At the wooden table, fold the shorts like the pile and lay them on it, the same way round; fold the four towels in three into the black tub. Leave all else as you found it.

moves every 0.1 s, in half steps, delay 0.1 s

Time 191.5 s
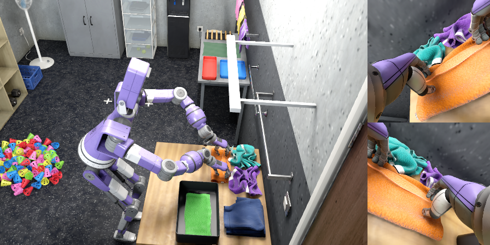C541 R570896583512599499599488492051t515516624i521583625m504581625r488579621e486832534 L574896627512599499401512508053t516484624i520416625m504417626r488421621e500813678

R482508501t500479497i500500501m500504500r500512499 L483508503501500502500t500522497i501502501m500499500r500497500
R482508501499500503500t500509501i500487502m500493500r499495501 L483508503501500502500t500491501i501512502m500507501r500506501e499494505
R484508500t501532500i500479501m500486500r499489502 L483506503501500502500t501467501i500519501m500513501r500506501
R484506500501500502500t502546496i500476498m500485499r499490501 L483506503501500502500t499492502i500503500m500503500r500501501
R487508501t502539493i499482497r500495500 L486508504501500502500t500497501m500502500
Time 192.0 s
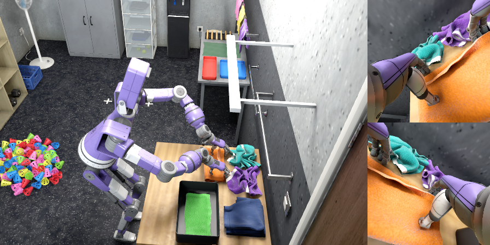C541 R565896583510599499599490492052t516514624i521578625m504585624r488585621e485833532 L569896628510599499401510508054t515487624i521422625m504415625r488417621e499812680

R487506501t501522494i500487497m500489499r500492500 L488506503t500499500i500506499m500504500r500502500
R485502502499500503500t500505499i500492499m500491500r500488500 L483506503t501487499i500515499m500508500r500509500
R485502502t499497502i500495500r500487500 L483506503501500502500t501488499i500515499r500511500
R485502502t499495502i500496500r500490500 L485506502t500493499i500509499m500506499r500512500
R485504502t499495502i500497500m500497500r500493500 L485504502t500498500i500506500m500506500r500510500
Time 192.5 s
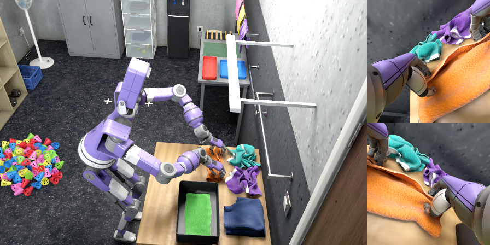C541 R562897584509600499599491492019t517535621i521568624m504571624r488571621e484833530 L566896628509600500401509508034t516476623i521432624m504422625r488425622e499811683

R484502500499500503500t499495501r500495500 L485504502t500501500r500508500
R484502500t499495502i500498501 L485504502499500503500t500503501i500503500r500505500
R485504502i500499500e499496494 L483504503m500503500r500505500
R485504502501500502500t499497501m500500501r500498500 L483504503i500502500
R485504502m500499501r500498500 L485504502501500502500t500503501
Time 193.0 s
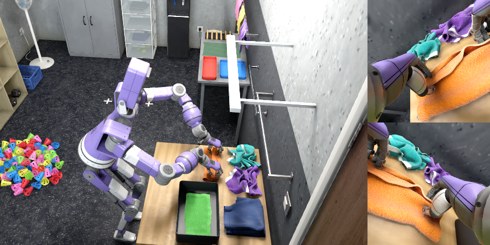C541 R558896584508600499599492492024t516529623i521567625m504570624r488565622e484833528 L562896628508600499401508508029t516475623i521435625m504428625r488435622e498811685

R488504500499500503500t499497501i500499500r500498500 L489504502r500502500
Li500502500m500501500
R500504500 Lr500502500
Rr500498500 Li500502500
Lm500501500
R499500498 L499498503i500502500r500501500
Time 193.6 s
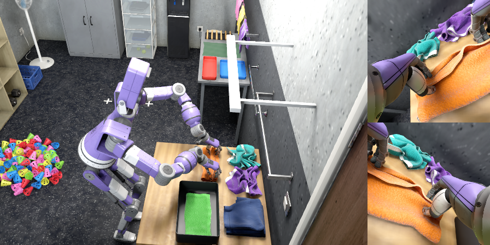C541 R556896585507600499599493492025t515528624i521567625m504569625r487563622e483833528 L560896628507600500401507508028t516476624i521436625m504430625r488438622e497811686

R501494497501500502500 L500492504499500503500
R501486495500500504500 L501486506500500504500t499501500r500501500
R501478495500500504500i500499500m500499500 L504480507500500504500m500501500
R501472495500500504500 L504474507500500504500i500501500r500501500e501474502
R503472494500500504500i500499500 L504470507500500504500
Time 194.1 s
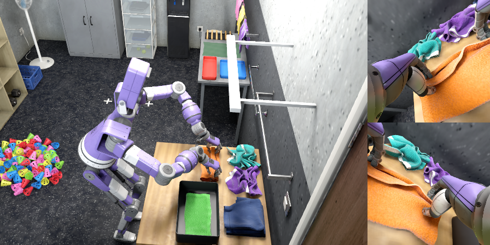C541 R556892583504600500600496492026t515526624i521566625m504568625r487562622e484830526 L561892630504600500400504508028t515478624i521438625m504431625r488440622e497807687

R503472494500500504500r500499500 L504472507501500506500i500501500
R500476493500500504500t500495500i500506500m500505500r500510500 L502478508t500499500
R501480495500500504500t500489500i500512500m500510500r500516500 L501480506500500504500t500502500i500489500m500495500r500491499
R502486496t500485500i500516500m500515500 L500486504t500508500i500483500m500490500r500486500
R502492499t500488500i500513500m500512500r500514500 L501492502t500513501i500479500m500485501r500481500
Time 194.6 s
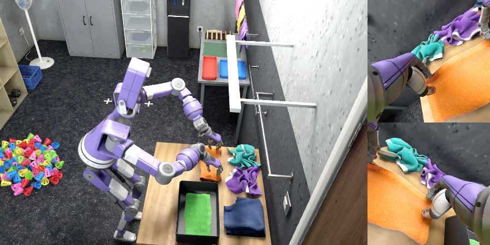C541 R557886582500600500600500492045t515517625i521577625m504577625r487576622e484827525 L561886632500600500400500508037t515480624i521429626m504427625r488433621e497803688

R500498500i500507500
Rt500497500 Lt500507500r500488500
hold
Lr500496500
hold
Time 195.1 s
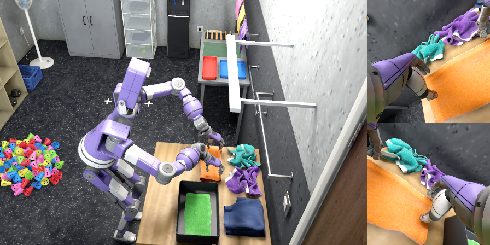C541 R557886582500600500600500492059t515509624i521584625m504584625r487584622e484827525 L561886632500600500400500508060t515491624i521416626m504416626r488415622e497802688

R500502500t500506500i500495500m500495500r500495500 L503504501t500494500i500505500m500505500r500505500
R502508499 L503508501
R503514498i500495500m500495500r500495499 L503514501i500505500m500505500r500505500
R505518497t500503500i500498500m500499500r500497500 L504518500500502500500t501500500i500501500m500501500r500504500
R505520497t501514498i500492499m500496499r500498500 L507520500t501491499i500505499m500503499
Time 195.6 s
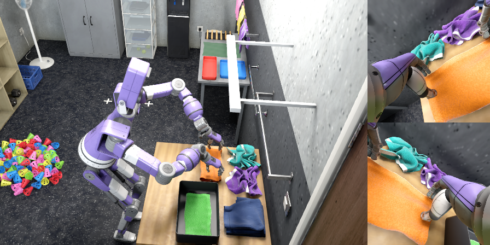C541 R557888581500600500600500492048t515515625i521579625m504579625r487579622e484828526 L562888632500600500400500508050t515485624i521421626m504421626r488421622e497804687

R507522496500502500500t500501500i500499500m500499500 L507522500t500499500i500502500
R507524496t501512498i500492499m500495499e502504508 L507524500t500494499i500504499m500504499
R507524496t500494501i500502501m500500501 L507526500t499502500i500499500m499500500
R506524494 L509524499500502500500e507510484
R505524497 L506522499i500499501
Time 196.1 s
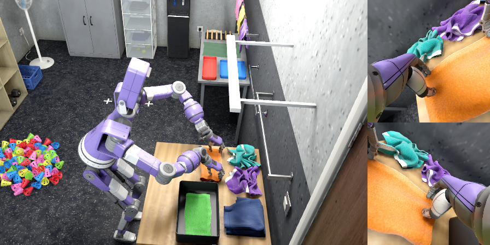C541 R559894580500600500600500491041t515520624i521575626m504577626r487578622e484830527 L564895632500600500400500509043t515482624i521424625m504424625r488423622e498808684

R505520497500502500500i500502500 L506520499
R505514497 L504516500m501499500
R503512498t500499500m500501500 L503516501m501498501
L501514502i501498500
Ri500503500 Li501497500
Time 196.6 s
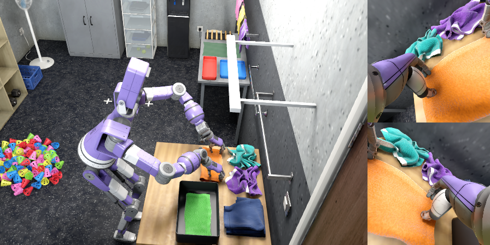C541 R560897580501600500600499490043t515516625i521575625m504575625r487577622e484831529 L565896632501600500400501510043t515483624i521425625m504425624r488423622e499809683

R501510497 Lm500496502
Ri500504500m500503500 Lt500500501
Rt500505500i500496500m500496500r500495500 Lt500495501i500503501m500503501r500505500
R499510498 L497514502t500495500m500504500
R496510498t500506500r500495500 L494514501t500494499i500504500m500505500r500505500
R495510499i500495500m500496501r500495500 L494510501t500493500i500506500m500505500r500506500
R494510497t500506500m500496501r500495500 L492512502t500495500i500506500r500506500
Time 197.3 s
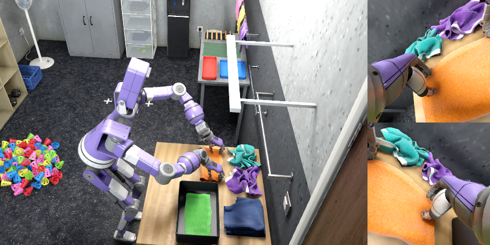C541 R559897580501600500600499490037t515519625i521572625m504572625r487572622e484831528 L565897632501600500400501510036t514479624i521428625m504429625r488429622e498809684

R494510497i500495500m500496500r500494500 L493512504t501495500i500505500m500504500r500506500
R494512497t500506500i500495500m500495500r500494500 L493512504t501494499i500507499m500505500r500506500
R493512500t500506500i500495500m500495500r500494500 L492512502i500507499r500506500
R493510500t500507499i500494500m500495500r500494500 L492512502t500495500m499505500r500506500
R492512498t500508499i500494500m500495500r500494500 L492512502i500505500m499504500r500506499
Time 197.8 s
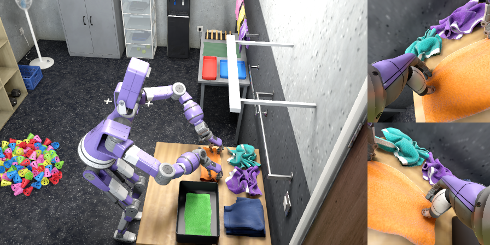C541 R558897580501600500600499490026t515524625i521567626m504565625r487563622e484832527 L564897632501600500400501510025t515475624i521434625m504435625r488438622e498809684

Ri500493499m500495500r500494500 L490512503t500495500i500505500m500504500r500506499
R494512497i500492499m500495500r500494499 Lt501494500i500505500m500504500r500506500
R492512498t500501500m500495500r500494499 L493512504t501494500i500506500m500504501r500505500
R492512498i500493500m500495500r500494500 L490512503t500494499i500502499m500505500r500505500
R492512498i500498500m499495500r500495500 L490514503t500493499m500506500r500506500
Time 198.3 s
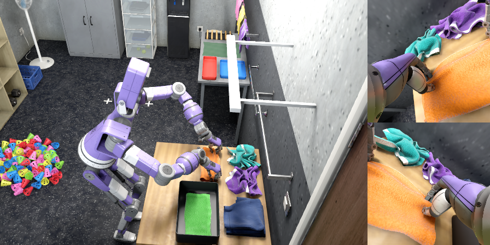C541 R557897580501600500600499490019t515526625i521561626m505560626r487555622e483832527 L562896632501600500400501510017t515470625i521437626m504440626r488445622e498809685

R490512499i500499499m499494499r500494500 L490514503t500498499m500507499r500506500
Rm500494499r500494499 Lt501492498i500506499m500503499r500499499
Rt500510498i500492498m500497499r500500499 L493514504t502478492i499514496m500506496
Rt501524493i499484495m501494497 Lt504466486i499521493m501510495
Rt503536486i499478492m501491495 Lt505464483i499522491m501511494
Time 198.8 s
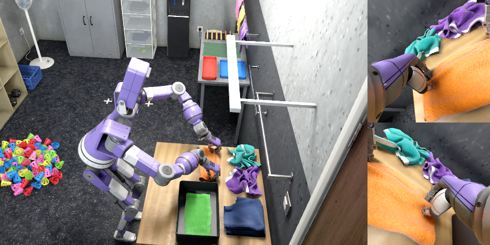C541 R556897581501600500600499490014t515528625i521558626m504557625r487551621e483832526 L561897632501600500400501510010t515465623i521439625m504442625r487445622e497809686

R496512498t504538483i498478490m501489495
Rr500499500 Lr500502500
Lm500512495
Rt504535484i493482492m500489496r500498500
L497510502t504468484i498521491
R498500497t504536484i493481492m500488495r501498500 L495502503
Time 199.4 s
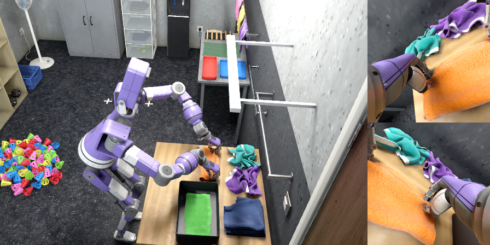C541 R556897581501600500600499490007t515533624i526554625m505555625r487551621e483832526 L561897632501600500400501510008t515463623i522440625m505441625r487445622e497809686

R495488496t505536483i494480491r501497500 L493490504
R491472496t506536483i495478490m500488495 L490472503m500513495r500503499
R487456498t506536483i498476489m500487494r500497500e502474483 L488456503t504467484i495519492e495466515
R486446499i498476489 L484448505e492462518
R485442497t507537483 L484444505i495520492e491464519
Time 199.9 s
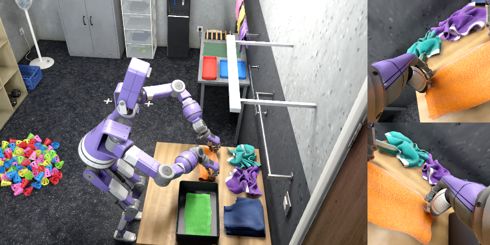C541 R554890581501600500600499490006t513533624i521555626m505554625r487549622e483828523 L559890632500600500400500510006t516463623i525441625m504442626r487446622e496803689

R480444498i498476489 L481444504500500500500t504467483m501513494r501502500e489468520
R478442499499500498500m500487494 L479440503501500497500t504466483i495521491m501514494e485468525
R475444496498500497500t506538482 L475444501500500496500r500503500e484466523
R471444494500500496500t506538482 L472444500500500496500i497522490e484468521
R472444491500500496500i497476489 L470444497500500496500
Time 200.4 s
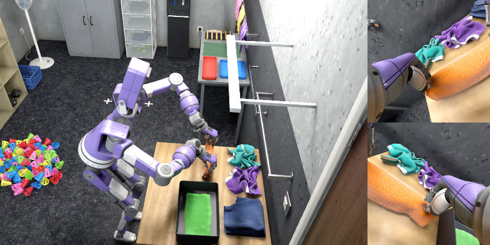C541 R548875581503600500600497491006t514533624i522554626m507554626r487549622e482821518 L553875632503600499401503510005t515462623i516441625m504443626r487448622e492795695

R471446489500500496500 L471446494500500496500
R476446491499500494500 L476448491499500494500t499465482i492520491r501502499
R480450486i497475488m498487494 L479450487500500496500i490518492m501513494
R484452481500500496500 L481450483501498495500
R485452474500500496500 L483454475500498496500i495522490e499472491
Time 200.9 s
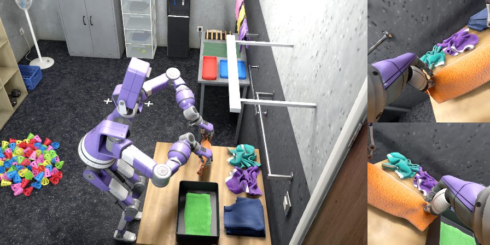C541 R542861578508600500599492490006t513533624i522554626m505554626r487549622e479816512 L547861630508600499401508510004t519462624i523441626m505445626r488450621e489789699

R485454467500500496500t507539481m501486493e479474468 L484454468500500496500
R487454461500498496500e475472466 L483456463500500496500i497523490
R488458460500498496500e474476467 L487458459500500496500t499465482
R490466459498500497500e474480467 L488466460500498496500
R493470465498500497500i496475488e476484475 L491470466
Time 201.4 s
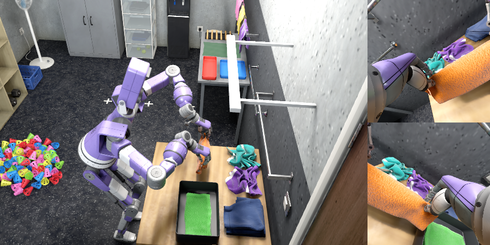C541 R538849569512599499599488491005t512533624i522553626m502554626r487549622e473810503 L543849621512599499401512509004t520462624i524442626m505445626r488451621e491782693

R497480474 L495478475499500498500i496524489m499513493r500501500
R498490485 L499488487
R500498496500500500500t507540481 L500498496500500500500
hold
hold
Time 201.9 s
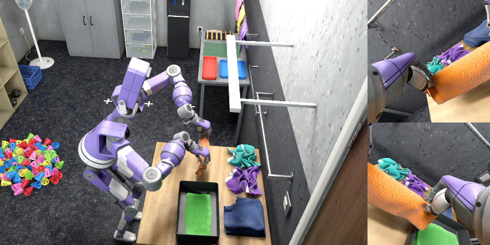C541 R538845564514599499599486491005t512533624i522553626m502554626r487549622e470809500 L542845616514599499401514509003t518461624i521441626m502445626r488451621e492780690

Rm503485493
hold
Rt507540481
L501502502
hold
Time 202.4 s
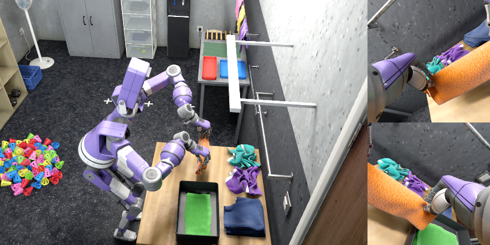C541 R538845564514599499599486491005t513533625i523553626m509553627r487549623e470809500 L542845616514599499401514509003t518461624i521441626m502445626r488451621e492780690

hold
hold
B499497500
B498492500
R498500497 B496487500
B495483500
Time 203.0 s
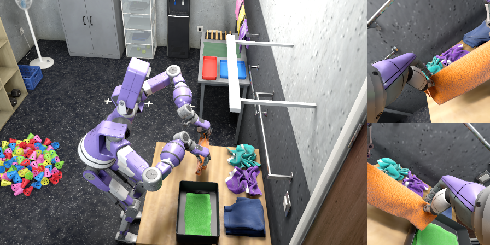C541 R537845563514599498599486491005t513533625i523553626m509553627r487549623e469809498 L541845614514599498401514509003t518461624i521441626m502445626r488451621e491780687

B494479501
B493475501
B492471501
B491469500
B491466500
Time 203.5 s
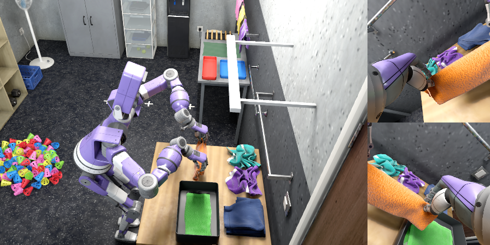C541 R532845550514599499599486491005t513533625i523553626m509553627r487549623e465809485 L537845602514599499401514509003t518461624i521441626m502445626r488451621e486780674

B490464501
B490463501
B489462501
B489461501
B489462501
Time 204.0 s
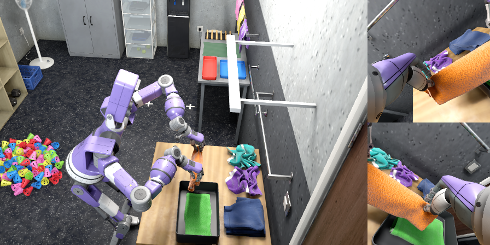C541 R525845531514599499599486492005t514533625i523553626m509553627r487549623e458809465 L529845583514599499401514509003t518461624i521441626m502445626r488451621e478780655

B490463501
B490465501
B491466500
B491468500
B492472501
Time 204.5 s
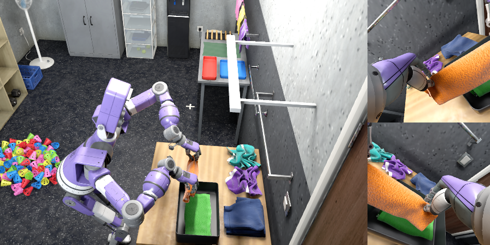C541 R518845513514599499599486492005t514533625i523553626m509553627r487549623e451809447 L522845565514599499401514508003t518461624i521441626m502445626r488451621e472780637

B493476501
B494479500
B495483500
B497487500
B498492500
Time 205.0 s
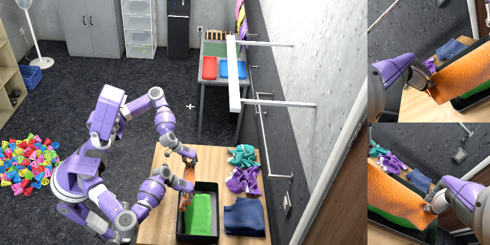C541 R514845502514599499599486492005t514533625i523553626m509553627r487549623e447809437 L518845553514599499401514508003t518461624i521441626m502445626r488451621e468780627

hold
hold
hold
hold
hold
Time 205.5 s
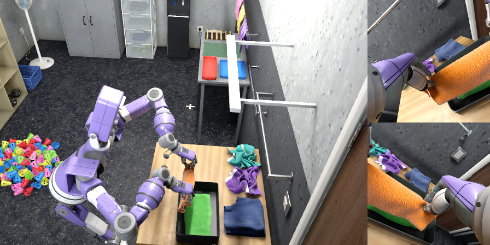C541 R514845501514599499599486492005t514533625i523553626m509553627r487549623e447809436 L518845553514599499401514508003t518461624i521441626m502445626r488451621e467780626

hold
hold
R498506492 L498506492
R493514481501500502500 L493514481
R492524470 L490524471499500503500
